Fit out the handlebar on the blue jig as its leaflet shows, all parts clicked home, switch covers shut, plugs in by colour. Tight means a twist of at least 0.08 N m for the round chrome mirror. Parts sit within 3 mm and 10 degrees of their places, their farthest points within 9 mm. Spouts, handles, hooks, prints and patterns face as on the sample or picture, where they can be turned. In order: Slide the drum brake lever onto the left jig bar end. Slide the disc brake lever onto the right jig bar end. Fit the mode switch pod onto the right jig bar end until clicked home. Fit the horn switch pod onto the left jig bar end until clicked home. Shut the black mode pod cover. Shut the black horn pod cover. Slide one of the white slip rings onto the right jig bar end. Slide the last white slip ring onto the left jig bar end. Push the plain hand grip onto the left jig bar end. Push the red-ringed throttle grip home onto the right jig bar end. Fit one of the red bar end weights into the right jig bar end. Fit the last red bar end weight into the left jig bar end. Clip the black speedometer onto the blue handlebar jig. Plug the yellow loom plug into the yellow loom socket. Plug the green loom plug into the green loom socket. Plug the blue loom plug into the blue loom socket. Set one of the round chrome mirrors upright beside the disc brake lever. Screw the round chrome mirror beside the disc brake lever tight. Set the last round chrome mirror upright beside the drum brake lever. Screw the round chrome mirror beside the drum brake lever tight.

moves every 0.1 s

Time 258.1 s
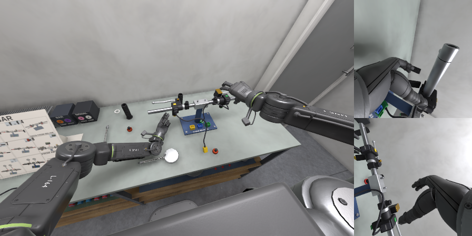C550 R561590354508572569434452558076t513495605i520584605m505583605r492534555l482533550e625555259 L488630361552444564515433428077t512505604i520416605m506416605r492466556l482468550e421595285 E486550

R523518498508500476500
R524517498508500476500
R524515498508500476500
R525514498508499477500
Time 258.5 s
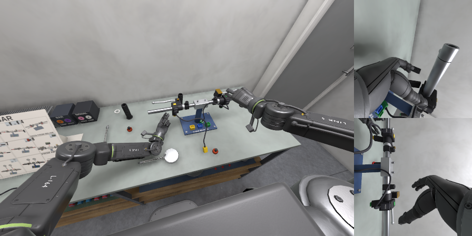C550 R570596354527560575423467554076t513495605i520584605m505584605r492534555l482533550e626555256 L488630361552444564515433428077t512505604i520416605m506416605r492466556l482468550e421595285 E486550

R526514498508499477500
R527513498508500477500
R527512497508500476500
R527510497508500476500
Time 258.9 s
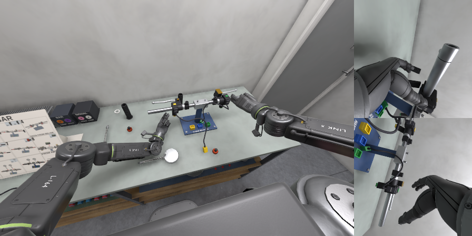C550 R580600354540544580416484551076t513495605i520584605m505584605r492534555l482533550e626554254 L488630361552444564515433428077t512505604i520416605m506416605r492466556l482468550e421595285 E486550

R528509497508500476500
R529507497508500477500
R530506496508500477500
R530505496508499477500e501502491
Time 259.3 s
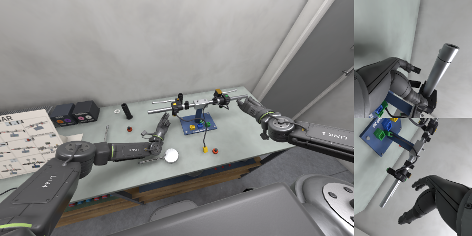C550 R590602354550524583414503550076t513495605i520584605m505584605r492534555l482533550e626553252 L488630361552444564515433428077t512505604i520416605m506416605r492466556l482468550e421595285 E486550

R530506496508499476500
R530505497508500476500
R528506498509500476500 L499499499501500500500
R524507500509500477500
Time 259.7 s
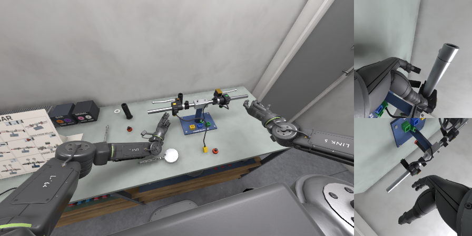C550 R600603353553502585417522551076t513495605i520584605m505584605r492534555l482533550e626554250 L488630361552443564515433428077t512505604i520416605m506416605r492466556l482468550e421594285 E486550

R520508502508500477500
R516509504508500477500
R512511506508500477500
R508512508508500477500
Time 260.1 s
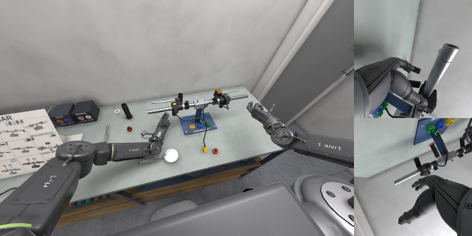C550 R606606354550480584425539553076t513495605i520584605m505584605r492534555l482533550e626555254 L488630361552443563515433427077t512505604i520416605m506416605r492466556l482468550e421595285 E486550

R502514510508500477500
R497515513508500476500
R491518516508500476500
R485519519508500476500
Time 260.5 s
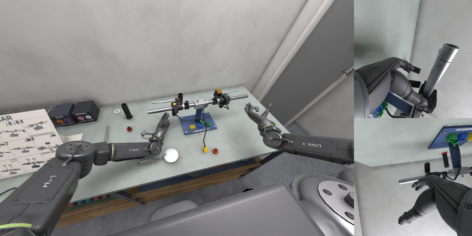C550 R606610359541460582437553557076t513495605i520584605m505584605r492533555l482533550e624559264 L488630361552443563515433427077t512505604i520416605m506416605r492466556l482468550e421595285 E486550

R480521521508500477500
R477522522508500477500
R475522523508500477500
R475522524508500477500
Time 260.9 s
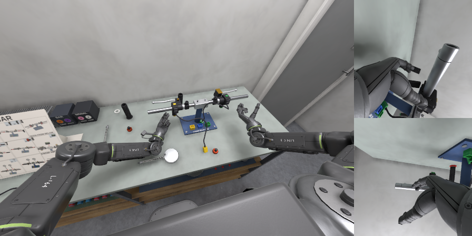C550 R599617366528443577453563563076t513495605i520584605m505584605r492533555l482533550e619567278 L488630361552443563515433427077t512505604i520416605m506416605r492466556l482468550e421595285 E486550

R474521524508499477500
R475522524508500477500
R475521524507500477500
R476521523507500478500e470531523
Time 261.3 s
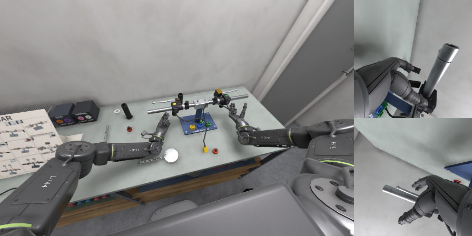C550 R591625375510431572471567568076t513495605i520584605m505584605r492534555l482533550e609576290 L488630361552443563515433427077t512505604i520416605m506416605r492466556l482468550e421595285 E486550

R479517520506500481500e473528517
R483514515505500485500
R489508509503500490500
hold
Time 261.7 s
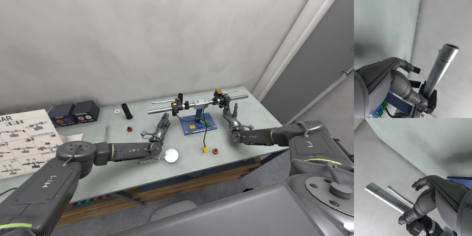C550 R584630381496426567484567573076t513495605i520584605m505584605r492534555l482533550e602585295 L488630361552443563515433427077t512505604i520416605m506416605r492466556l482468550e422595284 E486550

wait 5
R499498499
hold
hold
hold
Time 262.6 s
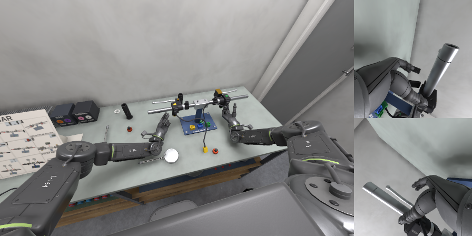C550 R584630381495426567485567573076t513495605i520584605m505584605r492533555l482533550e601585295 L488630361552443563515433427077t512505604i520416605m506416605r492466556l482468550e422595284 E486550

R490499496 L508499500
R482499494 L516499502
R475499493 L523499504
R475498492498500500500 L524498503498500500500
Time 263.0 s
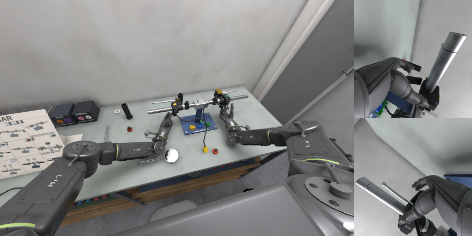C550 R579630380495426567485567572076t513495605i520584605m505584605r492534555l482533550e601585295 L493630362552443563515433427077t512505604i520416605m506416605r492466556l482468550e425596285 E486550

R481495489494500498500 L520495498493500499500
R489491486488500497500 L514492492488500497500
R497487484483500496500 L508489488483500496500
R500485485480500495500 L504487487480500495500e483480506
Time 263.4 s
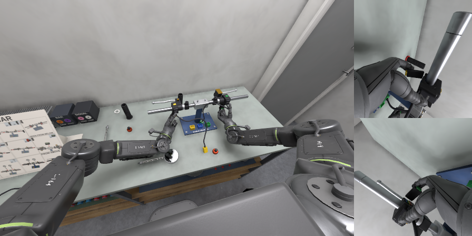C550 R575628376493437577487577562076t513495605i520584605m505584605r492533555l482533550e606580292 L498628360551451571514423438077t512505604i520416605m506416605r492466556l482468550e425594286 E486550

R500485488479499495500 L502486489478500495500m500501500
R500485492478499495500 L501486492478500495500
R500486496478499495500 L501487496478500495500
R499486497478500495500 L500487498478501495500
